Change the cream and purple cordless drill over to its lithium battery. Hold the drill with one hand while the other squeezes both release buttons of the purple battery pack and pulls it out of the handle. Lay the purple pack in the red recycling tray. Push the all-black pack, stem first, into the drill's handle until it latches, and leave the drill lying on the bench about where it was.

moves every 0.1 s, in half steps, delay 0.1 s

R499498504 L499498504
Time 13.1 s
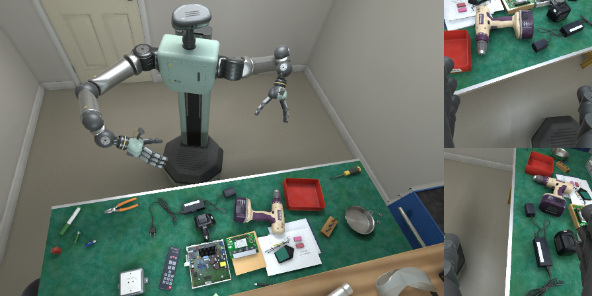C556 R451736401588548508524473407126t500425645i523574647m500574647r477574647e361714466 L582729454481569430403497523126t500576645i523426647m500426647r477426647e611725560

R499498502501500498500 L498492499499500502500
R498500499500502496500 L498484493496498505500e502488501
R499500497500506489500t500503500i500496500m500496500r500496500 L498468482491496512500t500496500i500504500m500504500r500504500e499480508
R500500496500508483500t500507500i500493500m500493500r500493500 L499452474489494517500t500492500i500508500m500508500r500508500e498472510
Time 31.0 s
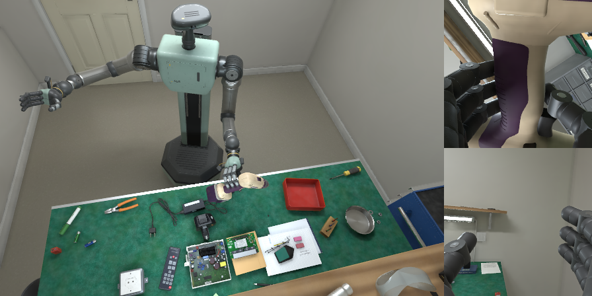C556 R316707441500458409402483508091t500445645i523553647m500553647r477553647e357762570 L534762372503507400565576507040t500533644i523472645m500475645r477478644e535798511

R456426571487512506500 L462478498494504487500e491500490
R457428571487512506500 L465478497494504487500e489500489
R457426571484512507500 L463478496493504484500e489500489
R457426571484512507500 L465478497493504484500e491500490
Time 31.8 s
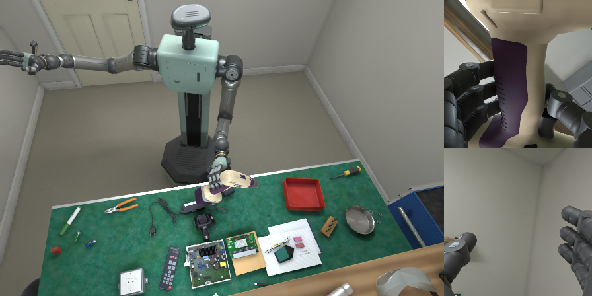C556 R296676471489441420407478529091t500445645i523553647m500553647r477553647e355759572 L517758369497497400577564496039t500532644i523472646m500475645r477479644e531798508

R457428571486512508500e482480495 L465478497495502485500
R458428570485512505500e480476497 L465478497495502485500
R461432567484512507500 L465480497492504486500
R474440556486512509500 L468482499494504487500t500451471m500522491r500519493
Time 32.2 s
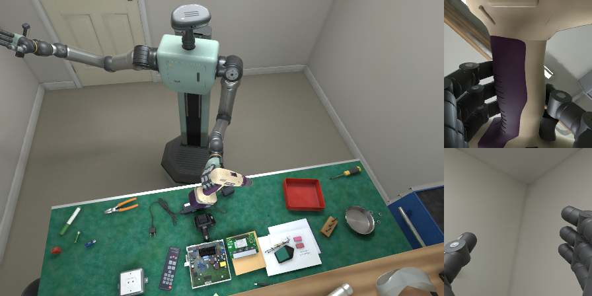C556 R286660485486432428411477540091t500445645i523553647m500553647r477553647e351754571 L509755367495493400582556492017t500519640i523477644m500484643r477489641e530797505

R493456540486510514500 L478486502496502488500t500475486i500516495m500513496r500513497
R518478514486508520500 L477486500497506490500t500484495m500517495r500510499
R540502490484508526500 L488488498498502493500i500510498m500519493
R563518471484506530500 L492492499500502494500t500484492i500509498m500521491r500513495
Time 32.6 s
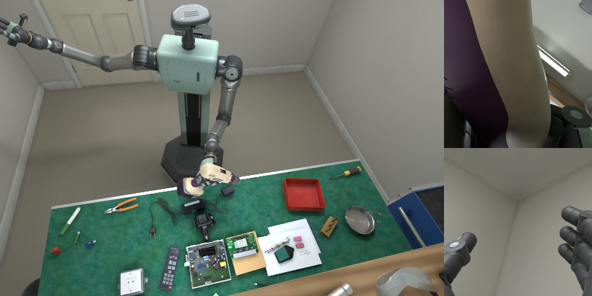C556 R286653491490424436418470549091t500445645i523553647m500553647r477553647e350756567 L502754367491487401586548485000t500496631i523495639m500488644r477497640e530797504

R573528460483504532500e510530474 L493490502500504494500t500482488r500514494
R576530459483504534500e506524474 L494488504498504493500i500510497
R575532460484504535500 L492490503
R574532458484504535500 L492492503502502494500
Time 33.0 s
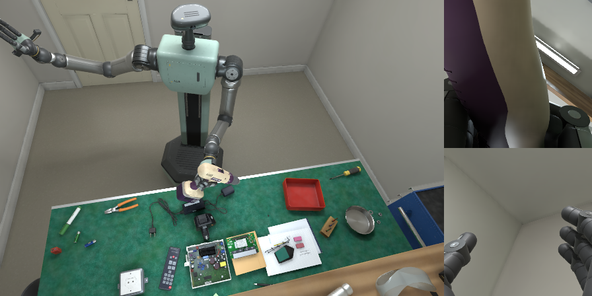C556 R302660481507416446429458556091t500445645i523553647m500553647r477553647e352762562 L500754367488483402588543481000t500496632i523495640m500489644r477497640e532797504

R576530459484504535500 L490488503502504494500
R576530459484504535500 L493490502502504494500
R576530459484504535500 L493490502502502494500
R574530458486504535500 L495490502502502494500
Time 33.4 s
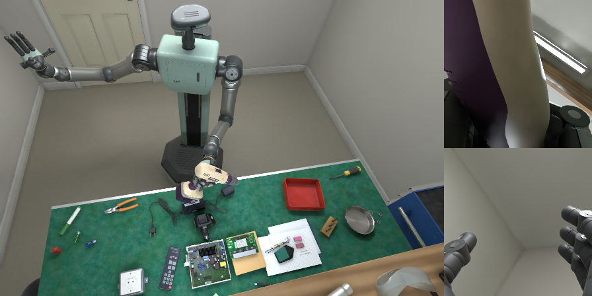C556 R319667471528415456444448564091t500445645i523553647m500553647r477553647e351765555 L498754367485481403590539478000t500496632i523495640m500489644r477497640e534797503

R556522470490502526500e485486483 L495490502501502496500
R528508489495500513500
L500488504
hold
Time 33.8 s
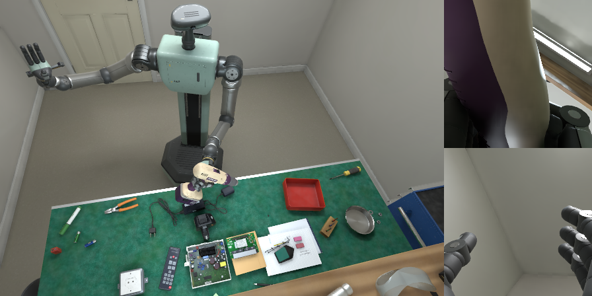C556 R328672465540417460453444568091t500445645i523553647m500553647r477553647e349763553 L497755366484479404590537477000t500496632i523495640m500489644r477497640e534797503

hold
hold
hold
R506496507 L506486502
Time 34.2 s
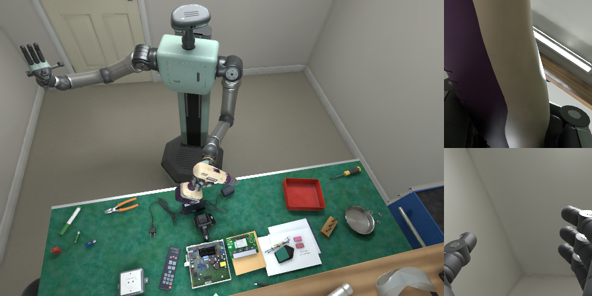C556 R328672465540418460453444568091t500445645i523553647m500553647r477553647e349763553 L497755367484479404590537477000t500496632i523495640m500489644r477497640e534797503

hold
R505496508
R503496508
hold
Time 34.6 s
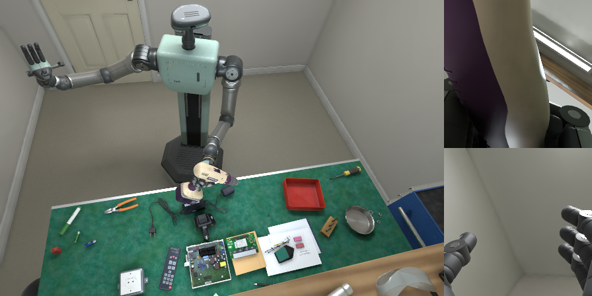C556 R329671465540418460453444568091t500445645i523553647m500553647r477553647e350763554 L497754367484479404590537477000t500496632i523495640m500489644r477497640e535797503

hold
hold
hold
hold
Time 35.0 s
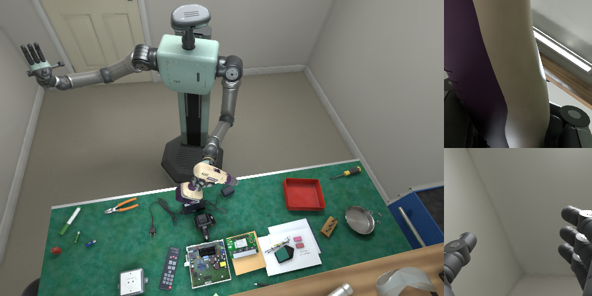C556 R328671465540418460453444568091t500445645i523553647m500553647r477553647e350763554 L497754367484479404590537477000t500496632i523495640m500489644r477497640e535797503

R534510485492502514500 L497490503503502497500
R565524465487504529500 L493490502502502494500
R577530457484504535500 L493492502501502492500
R577530457484504535500 L493490502498504493500
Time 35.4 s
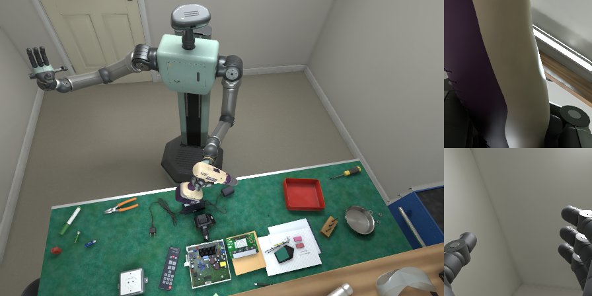C556 R337675460550421464462443573091t500445645i523553647m500553647r477553647e347760550 L496755367482478404591534475000t500496632i523495640m500489644r477497640e536797503

R578528459484506535500 L492490503498504493500
R575528460484506535500 L492488503500502494500
R575528460484504535500 L492488503500502494500
R576528459484504535500e464440471 L491490501501504492500
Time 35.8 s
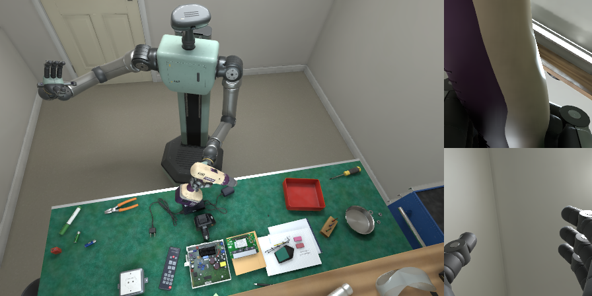C556 R354683449568433471480445581091t500445645i523553647m500553647r477553647e341752545 L494755367479474406592529472000t500496632i523495640m500489644r477497640e537797502

R577528457486504535500e464430471 L494492500499504491500
R576528459486504535500e468432471 L495490502498502493500
R575526460484506535500e472428468 L492488503498502493500
R577526461484506535500e472418466 L490490503499504491500
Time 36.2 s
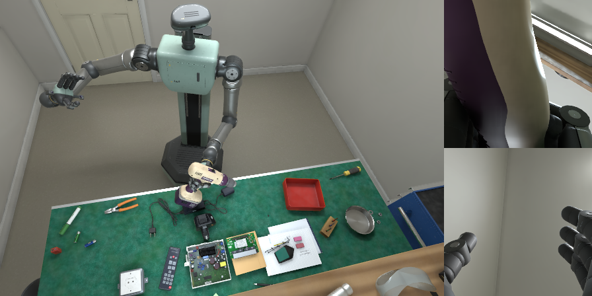C556 R371690439583450475496451587091t500445645i523553647m500553647r477553647e334738539 L492755367476472407592523469000t500496632i523495640m500489644r477497640e539796501

R578526459484504535500 L491490501499504491500
R575528460487504534500 L493490502500502494500
R570526463488506532500e495472468 L493488502500502494500
R569524465485506533500e499492463 L493488502499504491500
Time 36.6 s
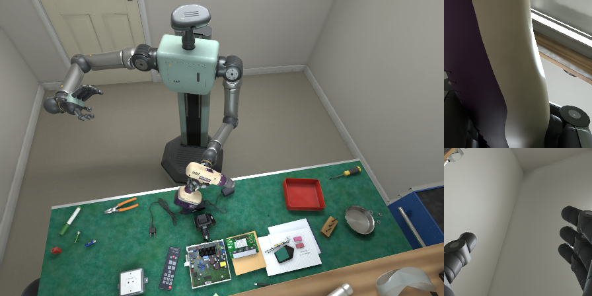C556 R387697429592469477510462592091t500445645i523553647m500553647r477553647e331725531 L490755366472469409592517466000t500496632i523495640m500489645r477497640e540796500

R571524467485506533500e503504454 L493488502499502491500
R571522467488506532500e507512449 L496490500498502493500
R573524466488504532500e510512435 L493490502498504493500
R578524464487504534500e511500427 L493490502499504491500
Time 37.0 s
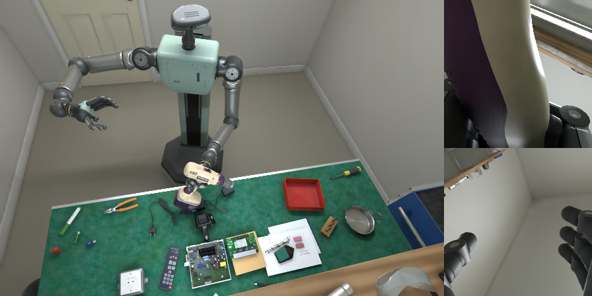C556 R402703420596488476521476595091t500445645i523553647m500553647r477553647e332727520 L488756366469467411592512464000t500496632i523495640m500489645r477497640e542796499

R581526463486506535500e512494423 L491490501499502491500
R581526463486506537500 L493490502499502491500
R581526463484504537500 L492488503499504491500
R582526461484504535500 L493488502497504490500
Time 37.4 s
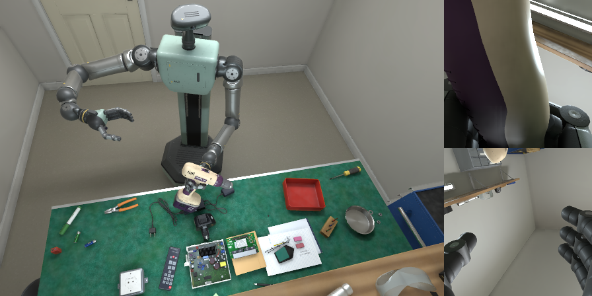C556 R419711410596510472528493596091t500445645i523553647m500553647r477553647e336725504 L485756366465465413592506461000t500496632i523494640m500489645r477497640e544795497

R580526460484506535500 L491488501497502490500
R577526461484506535500 L491490501499502491500
R579526462484506535500 L490490503499504491500
R579526462486506535500 L493490502497504490500
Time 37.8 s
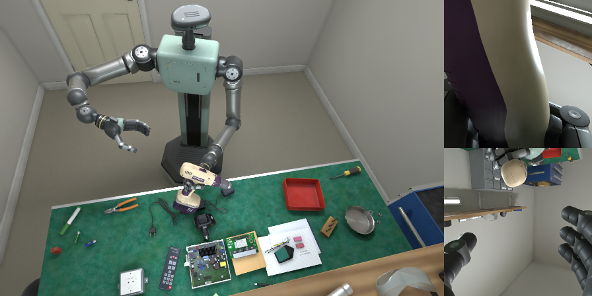C556 R436718400589531467531513594091t500445645i523553647m500553647r477553647e343722488 L483756366462463415591500459000t500496632i523494640m500489645r477497640e545794496

R580526460484506535500 L493488502497502490500
R580526460484506535500 L493488502497502490500
R574524464486506531500 L490488503497504490500
R565520471487504527500 L493486502499502491500
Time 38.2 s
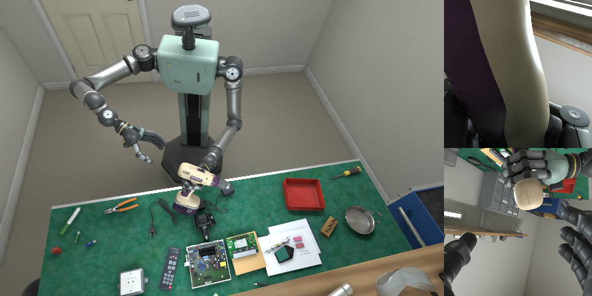C556 R453725390577549459529531591091t500445645i523553647m500553647r477553647e355717472 L481756366458461418590494457000t500496632i523494640m500489645r477497640e546794494

R549516478490504522500 L495488502499502491500
R533510487492504514500 L495488502
R517504496496502509500
R506500502499500504500
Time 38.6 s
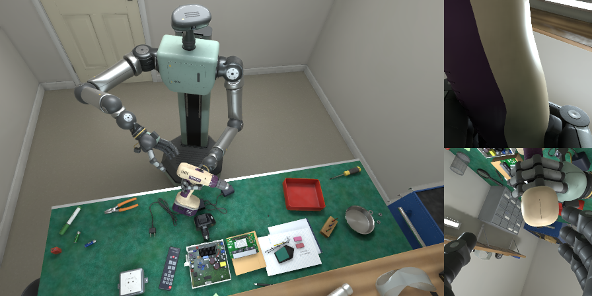C556 R462729384568556454526541588091t500445645i523553647m500553647r477553647e362714465 L480757366456460419590490456000t500496632i523494640m500489645r477497640e547793493

L497486503502500494500
hold
hold
hold
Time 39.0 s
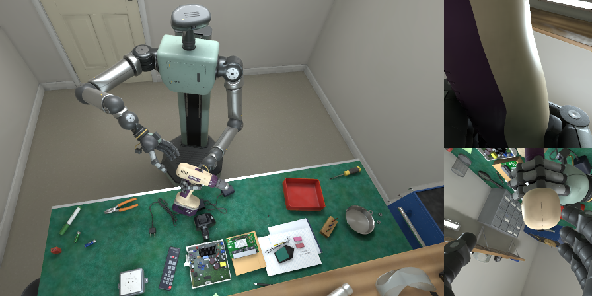C556 R462729384568557454525541588091t500445645i523553647m500553647r477553647e362714465 L480756366456461419589490457000t500496632i523494640m500489645r477497640e547793493

hold
L499488504
L496488505
hold
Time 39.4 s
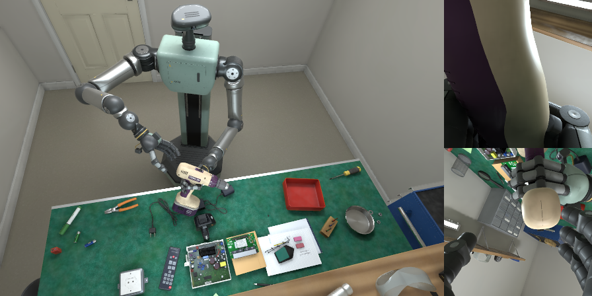C556 R462729384568557454525541588091t500445645i523553647m500553647r477553647e362714465 L480756366456461419589490457000t500496632i523494640m500489645r477497640e547793493

hold
hold
hold
hold
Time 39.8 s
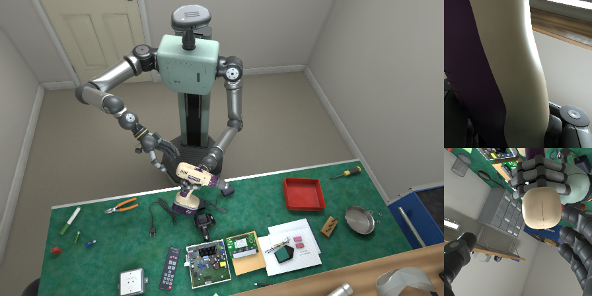C556 R462729384568557454525541588091t500445645i523553647m500553647r477553647e362714465 L480756366456461419589490457000t500496632i523494640m500489645r477497640e547793493

hold
hold
hold
hold
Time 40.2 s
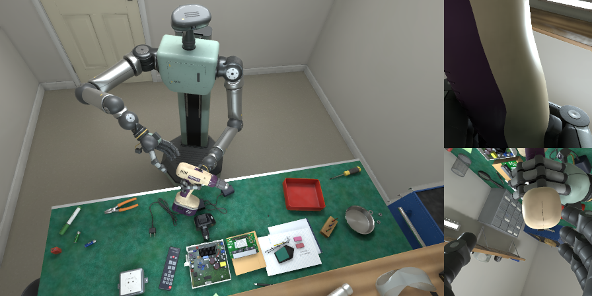C556 R462729384568557454525541588091t500445645i523553647m500553647r477553647e362714465 L480756366456461419589490456000t500496632i523494640m500489645r477497640e547793493

hold
hold
hold
hold
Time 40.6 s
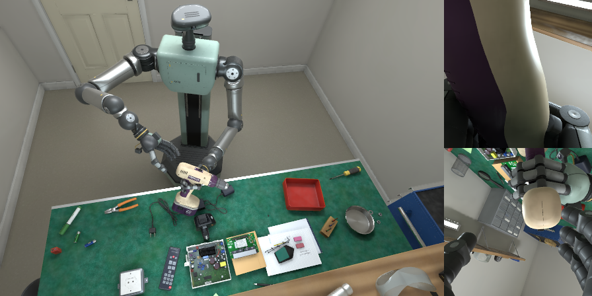C556 R462729384568557454525541588091t500445645i523553647m500553647r477553647e362714465 L480756366456461419589490456000t500496632i523494640m500489645r477497640e547793493

hold
hold
hold
hold
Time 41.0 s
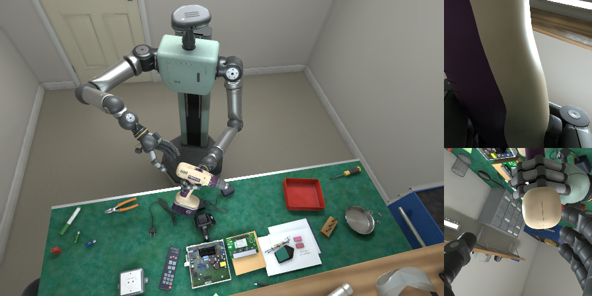C556 R462729384568557454525541588091t500445645i523553647m500553647r477553647e362714465 L480756366456461419589490456000t500496632i523494640m500489645r477497640e547793493

hold
hold
hold
hold
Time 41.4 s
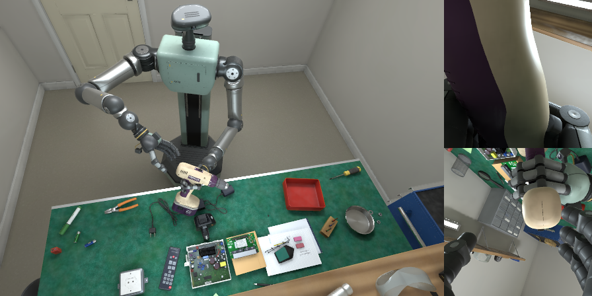C556 R462729384568557454525541588091t500445645i523553647m500553647r477553647e362714465 L480756366456461419589490456000t500496632i523494640m500489645r477497640e547793493

hold
hold
hold
hold
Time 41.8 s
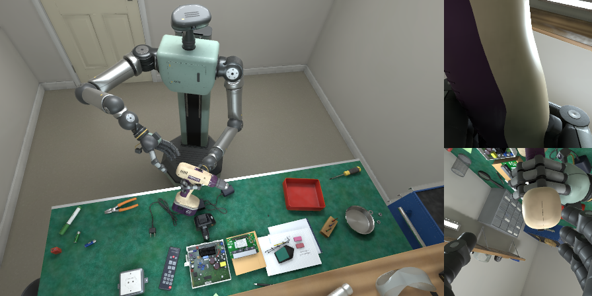C556 R462729384568557454525541588091t500445645i523553647m500553647r477553647e362714465 L480756366456461419589490456000t500496632i523494640m500489645r477497640e547793493

hold
hold
hold
hold
